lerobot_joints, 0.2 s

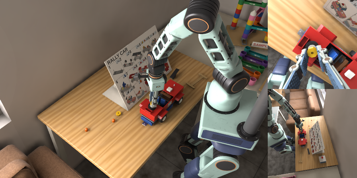R joints -40 28 -48 141 48 28 -77, 330 -22 131, 0 0 -100, 48 -88 0, 24. Torso joints 408. Base. Camera 192 845 1138, 18 -66 -73, -96 -28 1
{"j1.pos": -39.7, "j2.pos": 28.0, "j3.pos": -47.6, "j4.pos": 140.9, "j5.pos": 47.6, "j6.pos": 27.6, "j7.pos": -77.5, "grip.pos": 17, "t1.pos": 407.7, "forward.pos": 0.0, "left.pos": 0.0, "turn_left.pos": 0.0}

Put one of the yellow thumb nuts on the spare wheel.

{"j1.pos": -40.6, "j2.pos": 28.0, "j3.pos": -48.4, "j4.pos": 140.6, "j5.pos": 46.6, "j6.pos": 28.2, "j7.pos": -76.3, "grip.pos": 11, "t1.pos": 406.9, "forward.pos": 0.0, "left.pos": 0.0, "turn_left.pos": 0.0}
